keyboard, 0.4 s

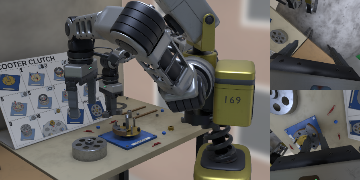R -104 509 1455, -1 100 1, -56 -1 83, 28. L -142 322 964, 0 100 0, -27 0 -96, 110. Base. Camera 618, 0 28 96, 100 1 0

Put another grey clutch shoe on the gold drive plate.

R> d34 r9 w13 e17 x28
